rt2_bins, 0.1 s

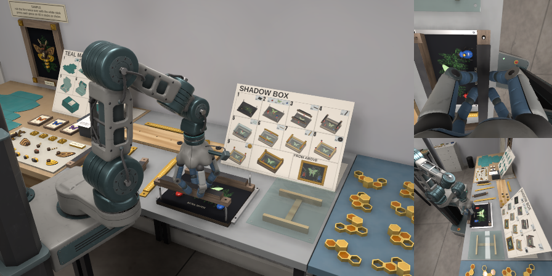R 331 -181 106, 0 -1 -100, -87 49 0, 33, tips 0 -25 157, 27 0 157, 0 27 157, -26 0 157. Base. Camera -377 -940 846, 62 62 -48, 69 -72 -4

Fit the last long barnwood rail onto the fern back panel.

0 128 128 127 128 128 128 226 128 128 128 128 128 128 128 128 128 128 128 128 128 128 128
